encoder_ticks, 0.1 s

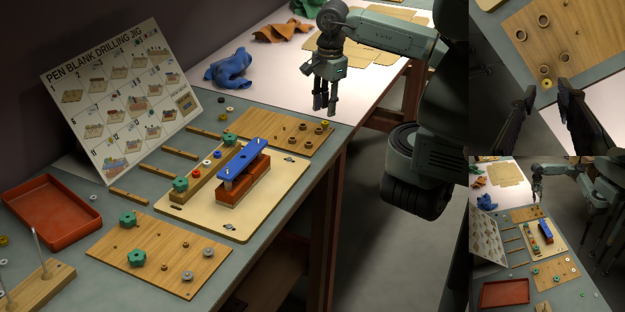R joints 100 105 -75 105 -71 100 -52, 553 -325 930, 0 0 -100, 87 -49 0, 33. Torso joints 583. Base. Camera 58 920 1668, 44 -70 -56, -86 -52 -3
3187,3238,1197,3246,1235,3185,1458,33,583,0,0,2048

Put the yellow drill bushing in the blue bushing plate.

3188,3232,1190,3251,1228,3180,1459,33,583,0,0,2048
